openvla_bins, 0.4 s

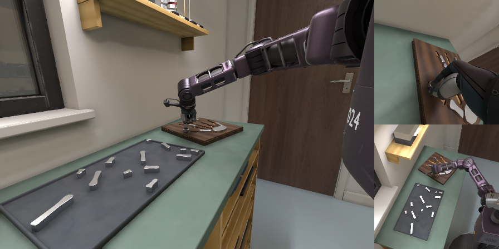R -4 20 780, 4 97 26, 3 -26 97, 2, tips 13 28 104, 13 50 105, 6 37 58, -9 34 52, -18 34 47. Base. Camera 260, -2 -96 -26

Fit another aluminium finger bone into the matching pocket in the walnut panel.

128 128 128 128 128 128 32 128 120 128 127 137 128 128 128 128 128 128 128 128 128 128 128 128 128
